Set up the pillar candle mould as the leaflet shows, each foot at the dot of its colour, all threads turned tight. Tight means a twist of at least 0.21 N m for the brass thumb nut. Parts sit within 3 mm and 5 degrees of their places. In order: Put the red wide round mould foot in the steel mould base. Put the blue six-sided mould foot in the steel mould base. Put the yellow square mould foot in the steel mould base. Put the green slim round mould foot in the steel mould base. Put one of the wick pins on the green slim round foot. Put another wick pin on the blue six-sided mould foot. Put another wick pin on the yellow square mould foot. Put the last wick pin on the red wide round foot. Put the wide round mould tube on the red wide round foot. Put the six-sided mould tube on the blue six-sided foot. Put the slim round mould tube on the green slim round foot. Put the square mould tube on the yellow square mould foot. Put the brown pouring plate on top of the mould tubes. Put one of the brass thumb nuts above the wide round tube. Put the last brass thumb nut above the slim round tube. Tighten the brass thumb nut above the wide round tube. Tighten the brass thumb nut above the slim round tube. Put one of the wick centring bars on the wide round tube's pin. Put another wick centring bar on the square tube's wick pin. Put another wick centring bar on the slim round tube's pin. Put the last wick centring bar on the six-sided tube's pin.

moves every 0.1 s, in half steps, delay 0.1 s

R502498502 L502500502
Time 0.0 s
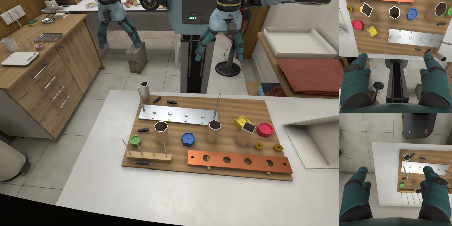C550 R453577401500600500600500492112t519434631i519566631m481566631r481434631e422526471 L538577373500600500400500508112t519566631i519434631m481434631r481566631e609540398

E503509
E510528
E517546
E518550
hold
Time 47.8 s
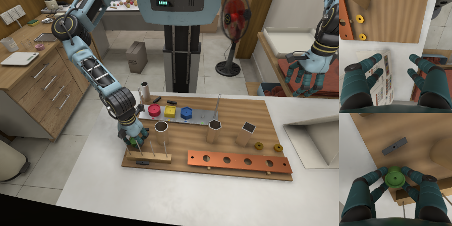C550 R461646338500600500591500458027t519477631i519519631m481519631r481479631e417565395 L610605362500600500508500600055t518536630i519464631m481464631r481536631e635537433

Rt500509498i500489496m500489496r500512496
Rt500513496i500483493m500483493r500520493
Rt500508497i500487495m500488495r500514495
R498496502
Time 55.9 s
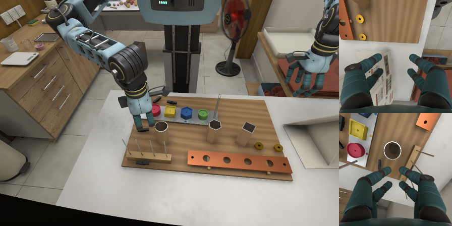C550 R474611333502600502523502403015t519484631i519515631m481516631r481485631e421555388 L610605362500600500508500600055t518536630i519464631m481464631r481536631e635537433

R396476439500506500500
R407482448500506500500
R434500463
R462518480498504502500
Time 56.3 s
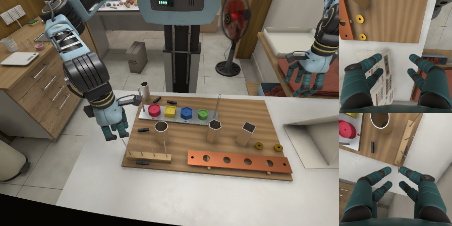C550 R457608323503600503520502402015t519484631i519516631m481516631r481485631e419552389 L610605362500600500508500600055t518536630i519464631m481464631r481536631e635537433

R484520493
hold
hold
hold
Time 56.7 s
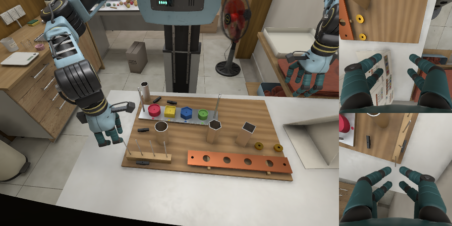C550 R453610320502600502518502402016t519484631i519516631m481516631r481485631e419552389 L610605362500600500508500600055t518536630i519464631m481464631r481536631e635537433

R499518504500500498500
R499536504
R499548504
R498546502498500498500
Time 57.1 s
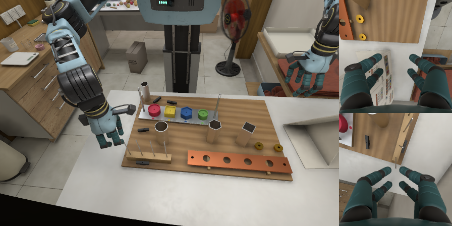C550 R454614321503600503518502402016t519484631i519516631m481516631r481485631e420553389 L610605362500600500508500600055t518536630i519464631m481464631r481536631e635537433

R498532502
hold
hold
Rt500504500i500495500m500495500r500505500
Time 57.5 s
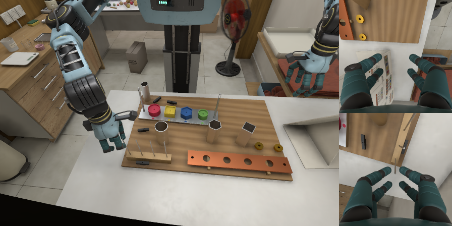C550 R454619321503600502518501402016t519484631i519516631m481516631r481485631e420556389 L610605362500600500508500600055t518536630i519464631m481464631r481536631e635537433

hold
Rt500504500m500495500
Rt500504500i500495500m500495500r500505500
Rt500504500i500495500m500495500r500505500
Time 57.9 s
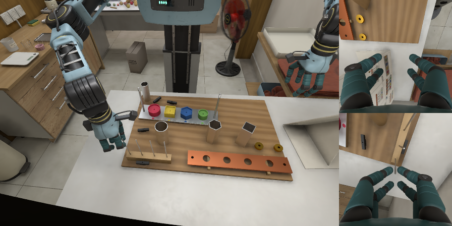C550 R454619321503600502518501402007t519488631i519511631m481511631r481489631e420556389 L610605362500600500508500600055t518536630i519464631m481464631r481536631e635537433

Rt500504500i500495500m500495500
Rt500505500i500495500m500495500r500505500
Rt500501499i500498499m500499499r500501499
R499498504t500500499
R501496506499500504500
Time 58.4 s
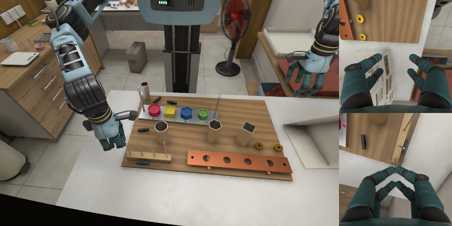C550 R454619321503600502518501402000t519492631i519508632m481507632r481493631e420556389 L610605362500600500508500600055t518536630i519464631m481464631r481536631e635537433

R503494508495500507500e496490499
R503486506
R503480504i500499500
R500476502
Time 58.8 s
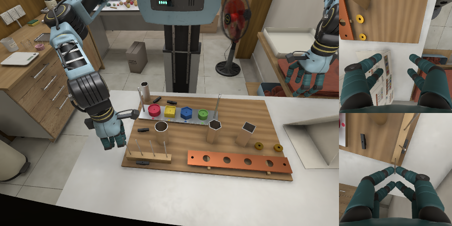C550 R454618321500600500518500402001t519491631i519508631m481507631r481493630e419555390 L610605362500600500508500600055t518536630i519464631m481464631r481536631e635537433

R500478502
R498484502i500499499
hold
hold
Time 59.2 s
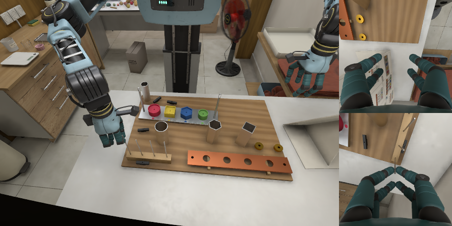C550 R454615321500600500518500402002t519491631i519508631m481507631r481493630e419554389 L610605362500600500508500600055t518536630i519464631m481464631r481536631e635537433

hold
R498476502
R498454502
R501432504
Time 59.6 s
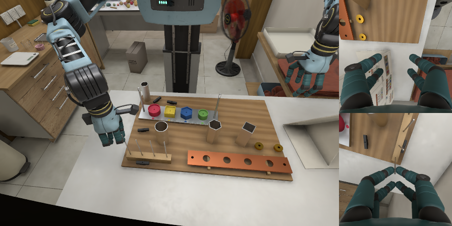C550 R454613321500600499518499402002t519491631i519508631m481507631r481493630e419553389 L610605362500600500508500600055t518536630i519464631m481464631r481536631e635537433

R505424507
R515416514
R528416521
R546424532
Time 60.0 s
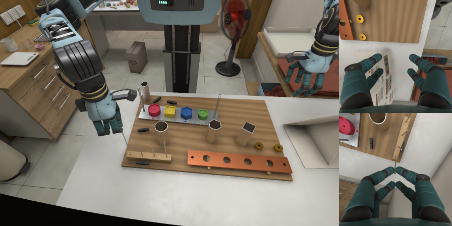C550 R456600322500600499518499402002t519491631i519508631m481507631r481493630e417549389 L610605362500600500508500600055t518536630i519464631m481464631r481536631e635537433

R565436543
R585458554e516486489
R599476564e522494488
R608494570e532502484
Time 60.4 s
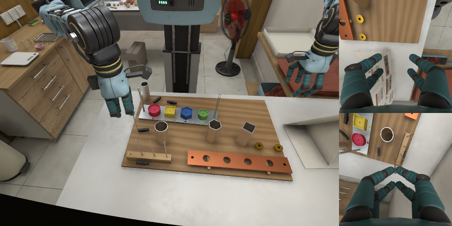C550 R468590329500600499518499402002t519491631i519508631m481507631r481493630e418545388 L610605362500600500508500600055t518536630i519464631m481464631r481536631e635537433

R613504573e540510483
R613510573502500498500e545514482
R615510573
R615510573
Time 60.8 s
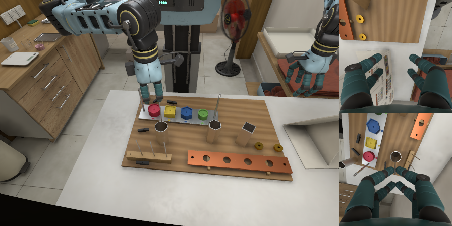C550 R487590341500600499518499402002t519491631i519508631m481507631r481493630e424546385 L610605362500600500508500600055t518536630i519464631m481464631r481536631e635537433

R615510573
R613510575
R613510573
R608518572
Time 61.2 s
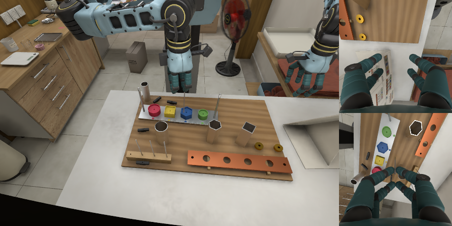C550 R507592353500600499518499402002t519491631i519508631m481507631r481493630e435548382 L610605362500600500508500600055t518536630i519464631m481464631r481536631e635537433

R601530567
R581554555
R556570539e544528506
R529574523e522528508
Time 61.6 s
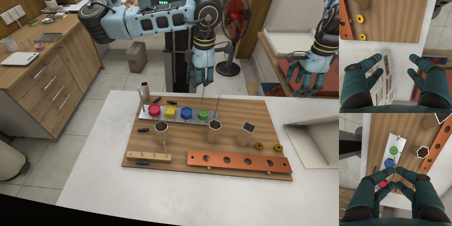C550 R525598364500600500518500402002t519491631i519508631m481507631r481493630e449551381 L610605362500600500508500600055t518536630i519464631m481464631r481536631e635537433

R510562510e507522507
R501538504
hold
R498504502
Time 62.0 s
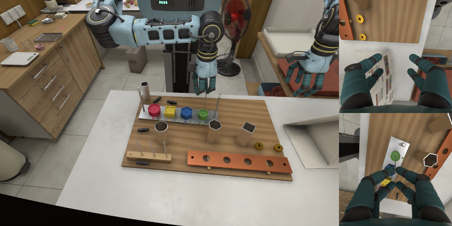C550 R527608365500600500518500402002t519491631i519508631m481507631r481493630e452556382 L610605362500600500508500600055t518536630i519464631m481464631r481536631e635537433

R498500502500500498500
hold
hold
R496506501
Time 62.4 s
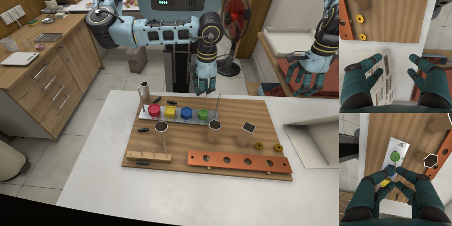C550 R527608365501600500518499402002t519491631i519508631m481507631r481493630e452556382 L610605362500600500508500600055t518536630i519464631m481464631r481536631e635537433

R498512502502498500500
R498518502
R498518502
R498520502
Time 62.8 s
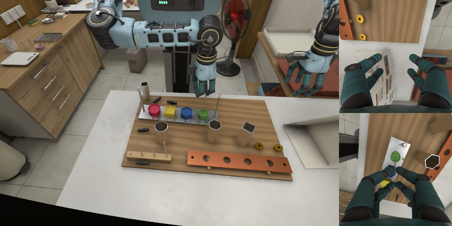C550 R527611365501600501519500402002t519491631i519508631m481507631r481493630e452557382 L610605362500600500508500600055t518536630i519464631m481464631r481536631e635537433

R498520502
R498516502
hold
hold
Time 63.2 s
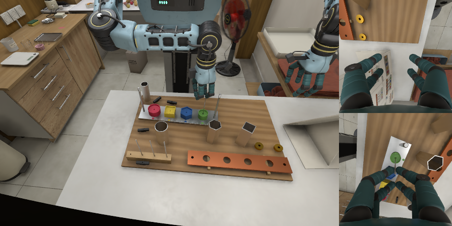C550 R527614365501600501519500402002t519491631i519508631m481507631r481493630e452558383 L610605362500600500508500600055t518536630i519464631m481464631r481536631e635537433

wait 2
R498496502i500499500
Rt500499500i500501500m500501500r500499500
Rt500496500i500504500m500504500r500496500
Rt500494500i500506500m500506500r500494500
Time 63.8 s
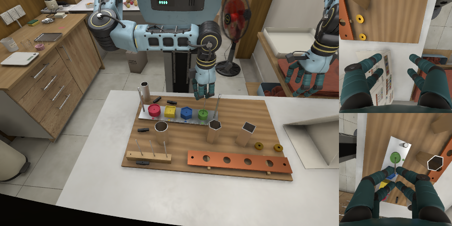C550 R527614365501600501519500402003t519490631i519509631m481508631r481492630e452558383 L610605362500600500508500600055t518536630i519464631m481464631r481536631e635537433

Ri500506500m500507500r500494500
Rr500495500
R498496502
R496476503
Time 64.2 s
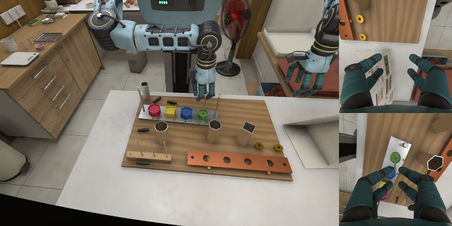C550 R527614365501600501519500402014t519485631i519515631m481514631r481486630e452558383 L610605362500600500508500600055t518536630i519464631m481464631r481536631e635537433

R491456497i500501500
R464454478500502500500
R433466453500504500500
R407484435502506500500
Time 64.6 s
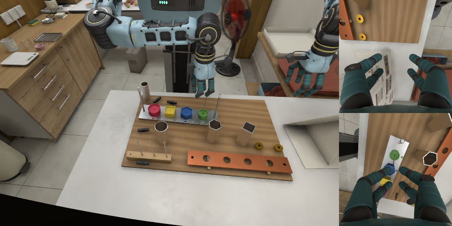C550 R524608363502600500518500402015t519485631i519515631m481515631r481485630e450556382 L610605362500600500508500600055t518536630i519464631m481464631r481536631e635537433

R396494427
R393498426502506500500
R393498426e439486509
R395498425500506500500e445486510
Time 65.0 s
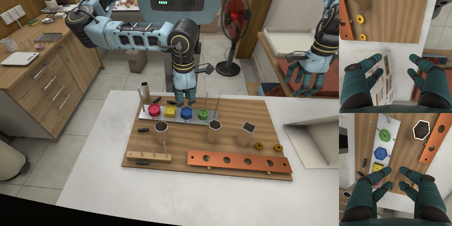C550 R507606350502600502515501401015t519485631i519516631m481515631r481485630e438555383 L609605362500600500508500600055t518536630i519464631m481464631r481536631e635537433

R393500424e453484508
R393500426500506500500e459486509
R393500424
R393500426500506500500
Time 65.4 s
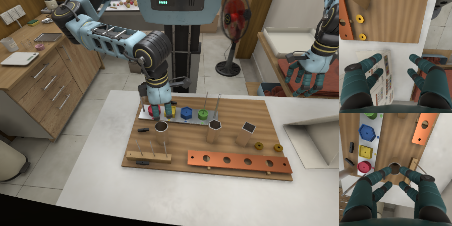C550 R489607337503600502512502401015t519485631i519516631m481515631r481485630e429552385 L610605362500600500508500600055t518536630i519464631m481464631r481536631e635537433

R393500426
R400500431500504500500
R412500439498504500500
R440514458
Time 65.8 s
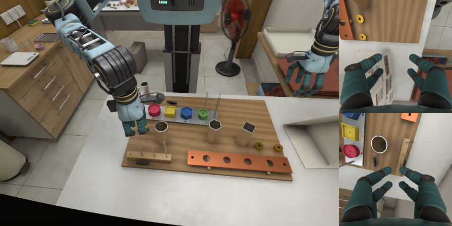C550 R471607324503600503510503401015t519485631i519516631m481515631r481485630e425551386 L610605362500600500508500600055t518536630i519464631m481464631r481536631e635537433

R466524478
R487524494
hold
hold
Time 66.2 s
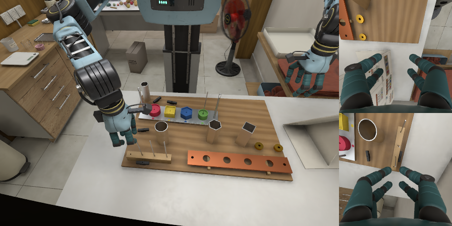C550 R465610320503600502509502400015t519485631i519516631m481515631r481485630e426551385 L610605362500600500508500600055t518536630i519464631m481464631r481536631e635537433

hold
R498518502
R498536502
R498548502
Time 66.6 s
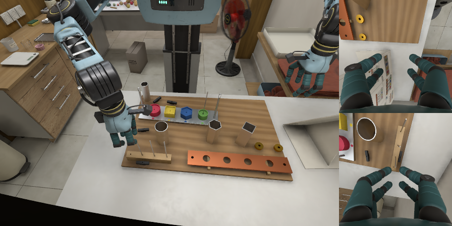C550 R465612320503600502509502400015t519485631i519516631m481515631r481485630e426552386 L610605362500600500508500600055t518536630i519464631m481464631r481536631e635537433

R499544504
R499530504
R499514504
hold
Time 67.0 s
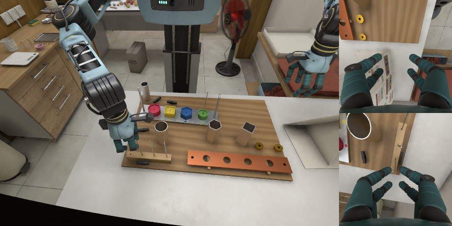C550 R465619320503600502509502400015t519485631i519516631m481515631r481485630e427555386 L610605362500600500508500600055t518536630i519464631m481464631r481536631e635537433

Rt500504500i500495500m500496500r500504500
hold
Rt500504500i500495500
Rt500504500i500495500m500496500r500504500
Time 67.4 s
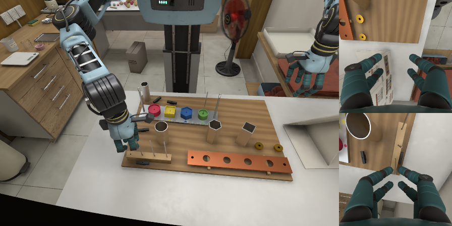C550 R465619320503600502509502400008t519488631i519512631m481512631r481488630e427555386 L610605362500600500508500600055t518536630i519464631m481464631r481536631e635537433

Rt500504500i500495500m500496500
Rt500504500i500495500m500496500r500504500
Rt500504500i500495500m500496500r500504500
Rt500499500i500500499m500496500
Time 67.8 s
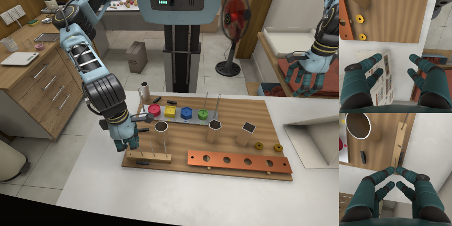C550 R465619320503600502509502400001t519491631i519508632m481508631r481491630e427555386 L610605362500600500508500600055t518536630i519464631m481464631r481536631e635537433

Rr500504501
Rt500502500i500496499m500499500r500500499
R498498502500500502500t500503499i500496499r500500499
R501496506499500504500
R503494508495500505500t500502499
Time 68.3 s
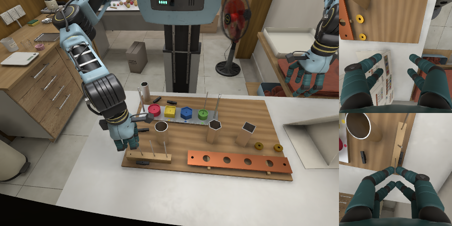C550 R465619320503600502509502400000t519491631i519508631m481507631r481492631e427555386 L610605362500600500508500600055t518536630i519464631m481464631r481536631e635537433

R503486508495500505500m500500499
R501480504
R500476502
R498478502
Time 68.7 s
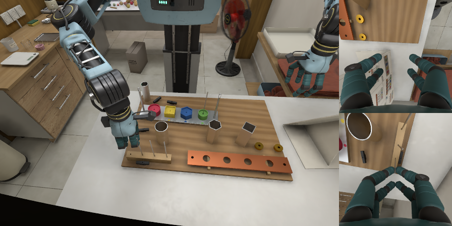C550 R465617320500600500509500400000t519491631i519508631m481507631r481492630e426555386 L610605362500600500508500600055t518536630i519464631m481464631r481536631e635537433

R498484502e499486496
hold
hold
hold
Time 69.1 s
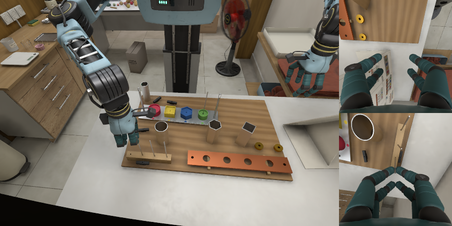C550 R465615320500600500509500400000t519491631i519508631m481507630r481492630e426553386 L610605362500600500508500600055t518536630i519464631m481464631r481536631e635537433

hold
R498476502
R499452504
R501428506
R506420511
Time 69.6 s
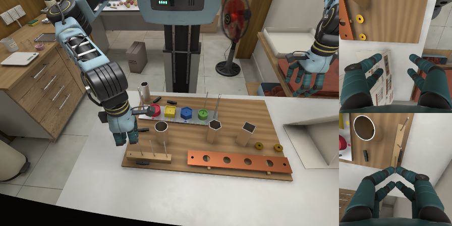C550 R465611320500600500509500400000t519491631i519508631m481507630r481492630e425551386 L610605362500600500508500600055t518536630i519464631m481464631r481536631e635537433

R514416520
R524416530
R539424548
R557438567e494478499
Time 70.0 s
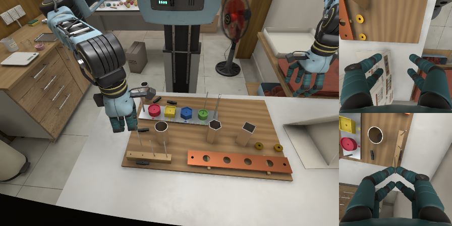C550 R467597323500600499509499400000t519491631i519508631m481507630r481492630e423546386 L610605362500600500508500600055t518536630i519464631m481464631r481536631e635537433

R572462585
R582484597
R587500602
R590508606
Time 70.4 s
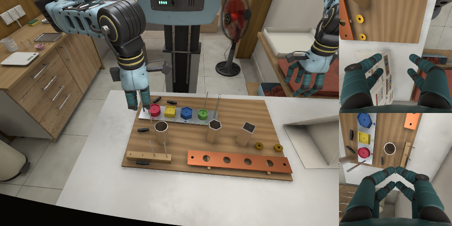C550 R479589335499600499509499400000t519491631i519508631m481507630r481492630e422544386 L610605362500600500508500600055t518536630i519464631m481464631r481536631e635537433

R592512607
R592514607
R590522606502500498500e543520488
R585532601e547524490
